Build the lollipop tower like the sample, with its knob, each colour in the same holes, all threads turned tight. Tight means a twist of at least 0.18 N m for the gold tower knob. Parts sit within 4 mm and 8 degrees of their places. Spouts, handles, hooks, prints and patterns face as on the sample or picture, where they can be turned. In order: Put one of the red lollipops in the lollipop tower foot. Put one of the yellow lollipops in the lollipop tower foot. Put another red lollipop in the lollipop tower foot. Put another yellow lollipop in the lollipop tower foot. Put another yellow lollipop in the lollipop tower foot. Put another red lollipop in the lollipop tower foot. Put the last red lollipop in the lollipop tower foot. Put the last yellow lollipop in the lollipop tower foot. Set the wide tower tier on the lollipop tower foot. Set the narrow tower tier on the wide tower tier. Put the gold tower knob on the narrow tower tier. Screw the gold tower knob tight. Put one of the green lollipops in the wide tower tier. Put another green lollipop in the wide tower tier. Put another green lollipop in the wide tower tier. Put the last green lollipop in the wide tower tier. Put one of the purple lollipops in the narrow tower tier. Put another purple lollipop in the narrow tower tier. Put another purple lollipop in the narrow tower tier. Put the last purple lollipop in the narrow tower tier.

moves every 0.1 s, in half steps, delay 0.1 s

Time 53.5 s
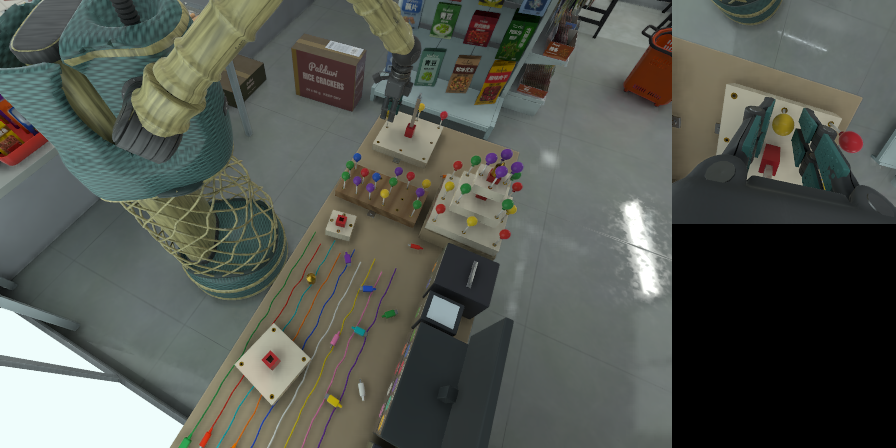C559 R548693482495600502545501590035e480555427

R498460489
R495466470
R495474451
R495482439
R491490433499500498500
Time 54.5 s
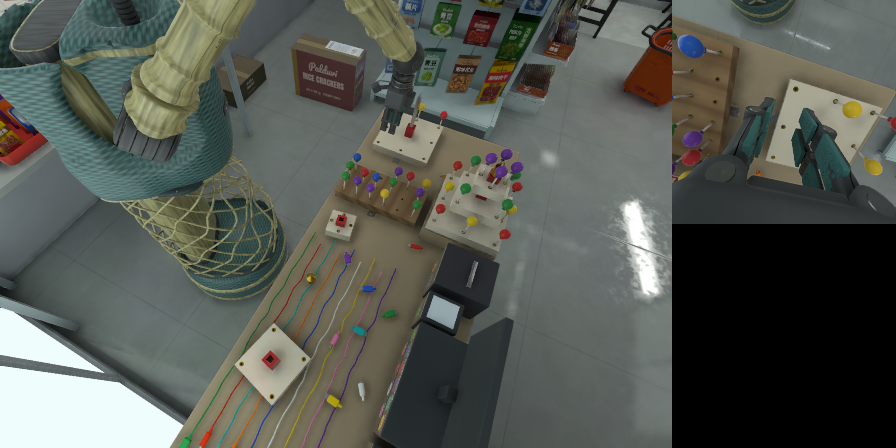C559 R545683452497600501545500589035e473542407

R487498397499500498500
R489500396
R488498394499500498500
R488498394e481488432
R487498397e481490432
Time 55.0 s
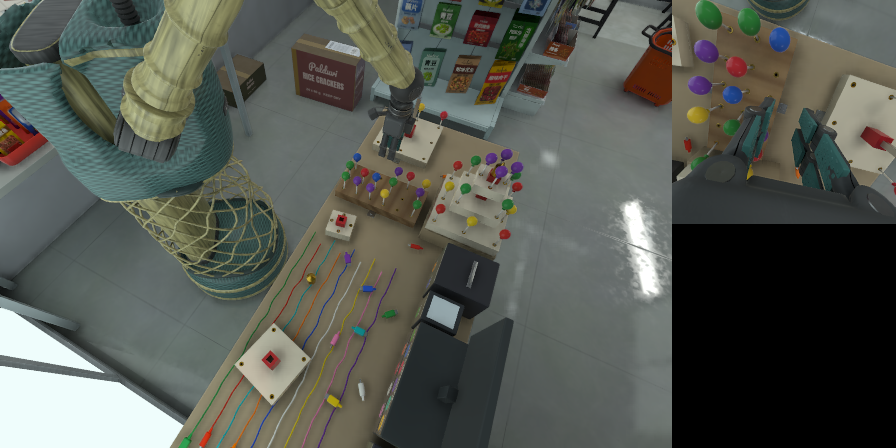C559 R541683424499600501545499589035e468537389

R488500399499500498500e481492436
R488500406e480494442
R489500422497500499500e483496454
R493502440
R496510467
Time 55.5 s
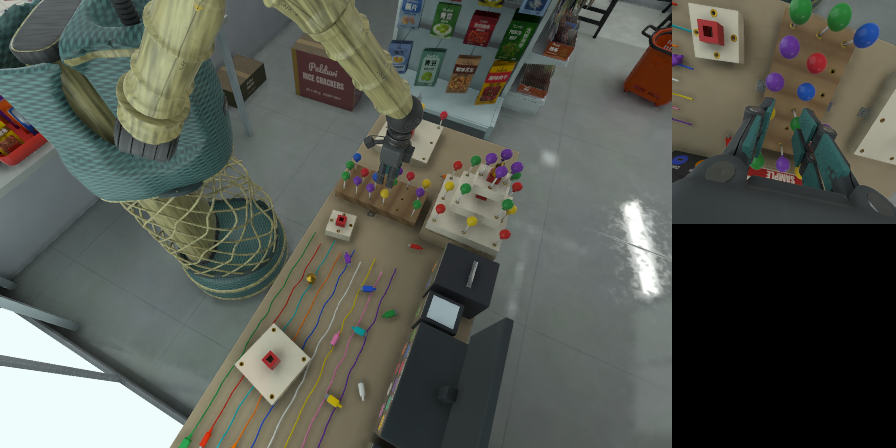C559 R538683398500600501545499590035e463535371

R498514489
R499512498
R500506500499500498500
R500502500
hold
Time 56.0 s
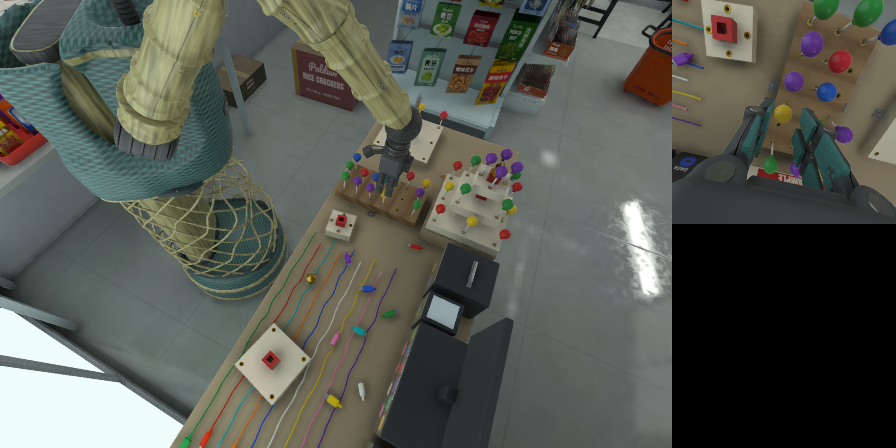C559 R537686393500600501545499589035e463536369

hold
R500510500
R500522500
R500532500
R501534502499500498500
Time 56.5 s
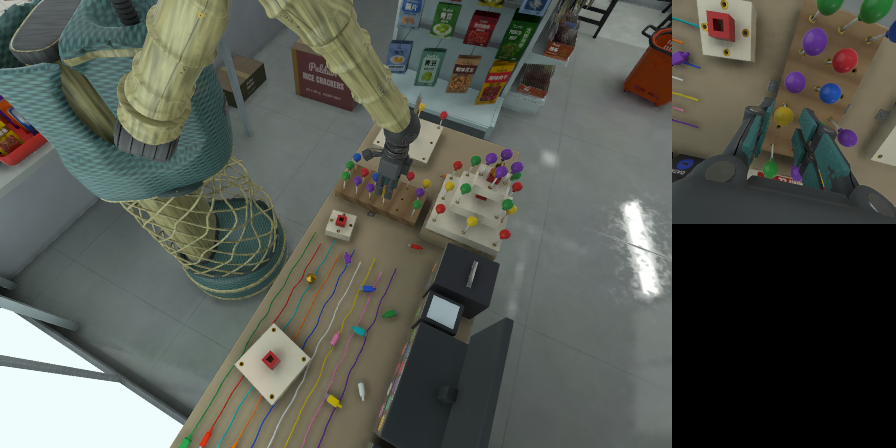C559 R537689393501600500545499589035e465537370

R501528502
R498518501
R500508500
R500504500
R500502500
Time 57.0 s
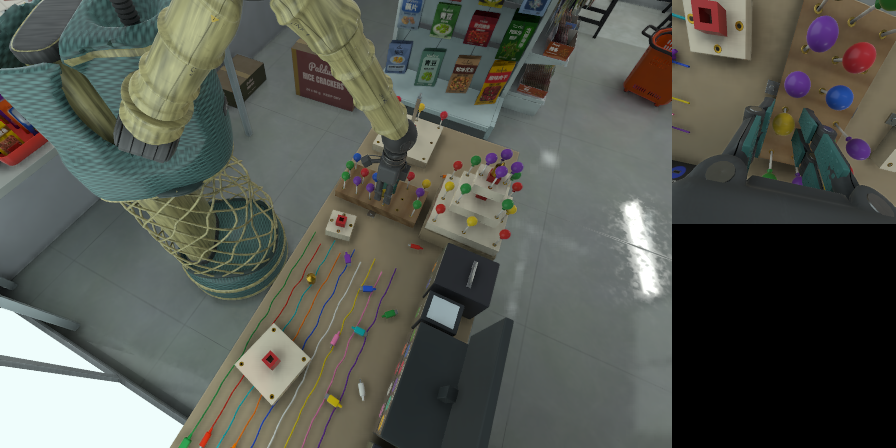C559 R537694393501600500545499589035e469540372

R498502501500500500486
R498500501
hold
hold
R500498500
R500486500500500500496
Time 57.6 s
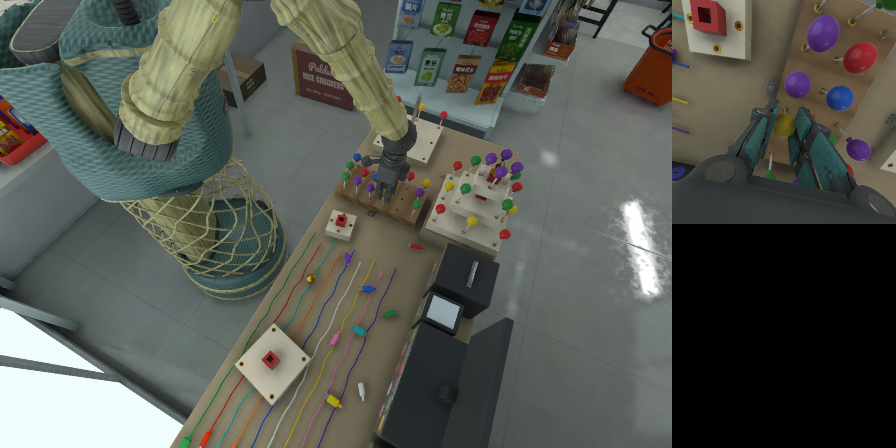C559 R537695393501600500545499589024e469540372

R500470500
R499448503e468478482
R500430504e457470480
R504420510
R507420522
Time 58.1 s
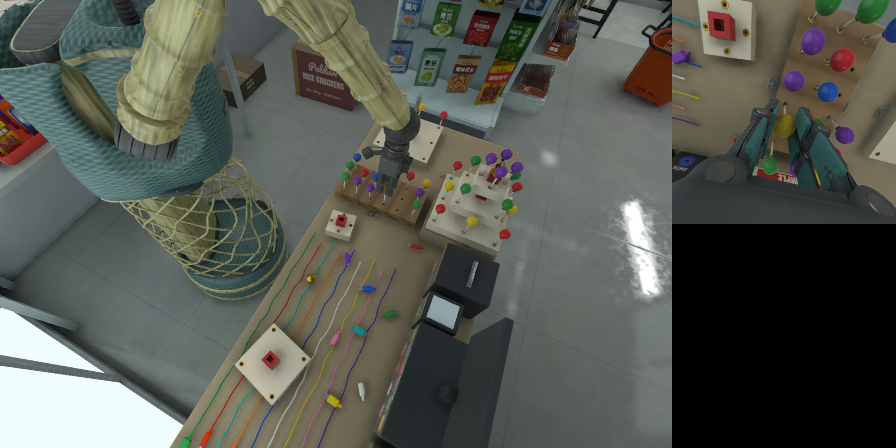C559 R537684393502600500545499590024e463535369

R508430528
R509442525
R508458521501500502500
R509470522
R512482530
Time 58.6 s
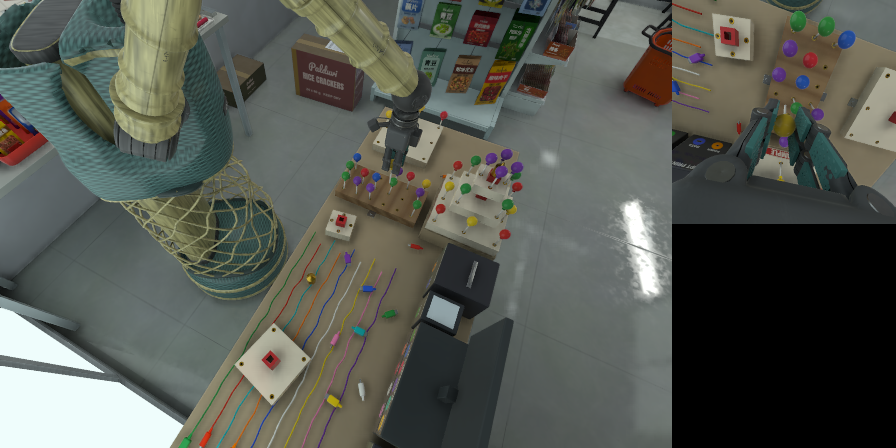C559 R539667399501600500545499590024e454529371

R513488539498500501500
R517494558
R525498574e527512540
R528500579501500502500e531516542
R526502576e530516545
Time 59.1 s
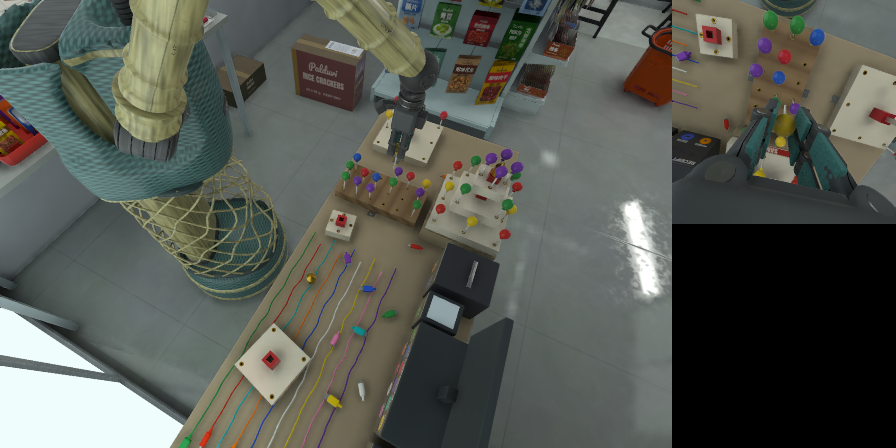C559 R544664412500600499545501590024e458530379

R522506564501500502500e526514541
R517510553e524516534
R518520550e527520535
R519532557500500500500e533524541
R524542568e541534550
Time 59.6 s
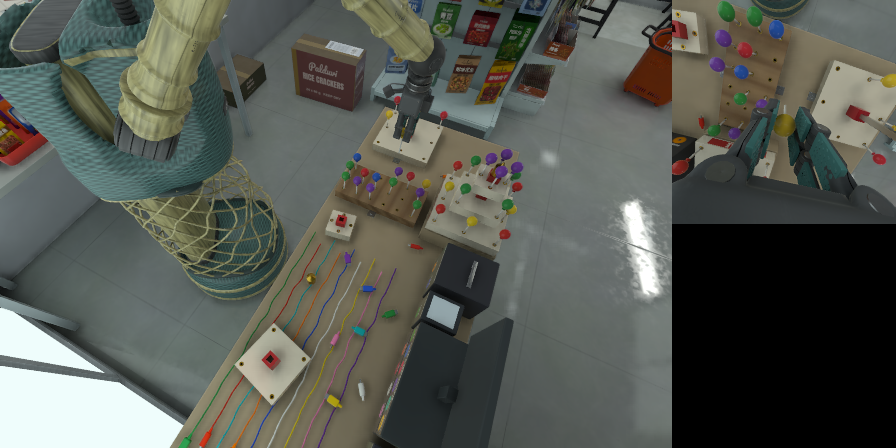C559 R550667429498600500544501590024e465534391

R525550577
R525552577501500502500
R523546566
R518540550500500500500
R510532534
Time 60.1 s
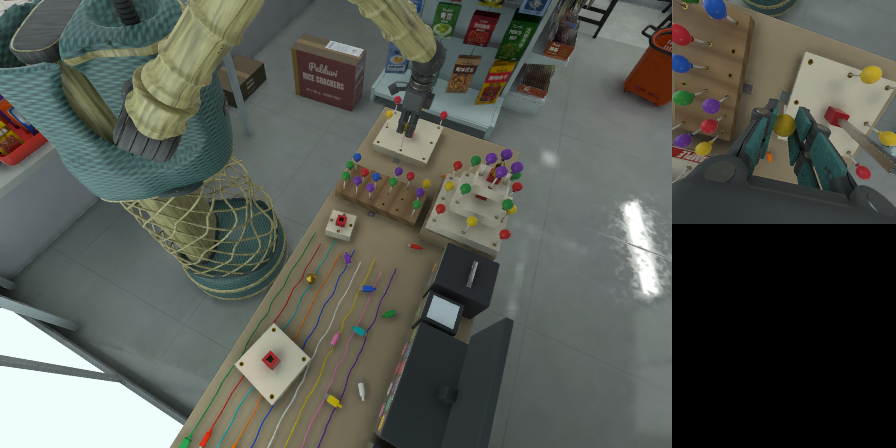C559 R557679448497600499545502590024e477545405

R504524518
R500518504
R500512500
R500506500
R500502500
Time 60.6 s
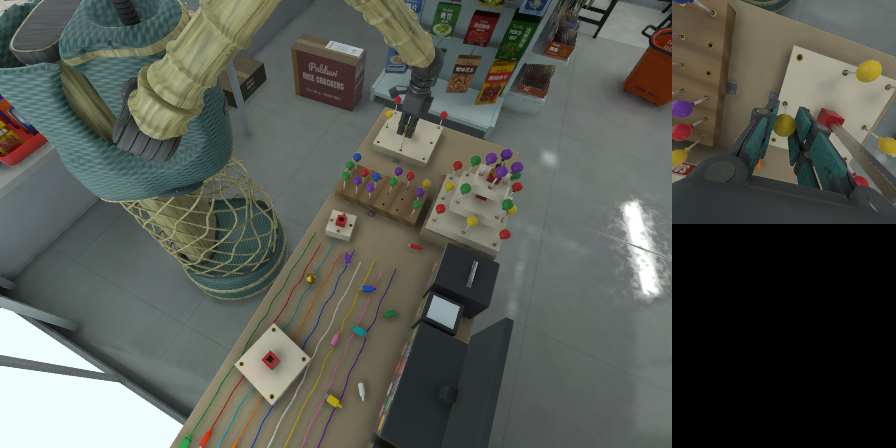C559 R558686453497600499545502589024e480550410

hold
hold
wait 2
R498502501499500503500
R497506499
R500510500499500503500
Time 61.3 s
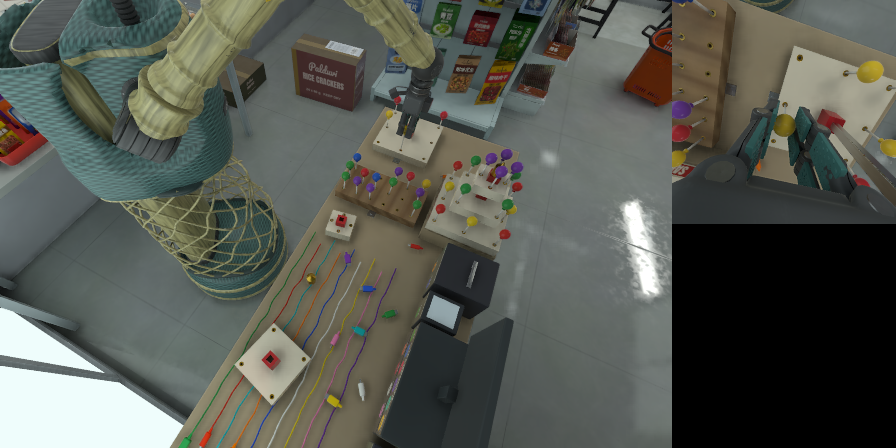C559 R558687453496600499545503589024e481550410

R500510500
R500510500
R500512500
R498512501
R498510501
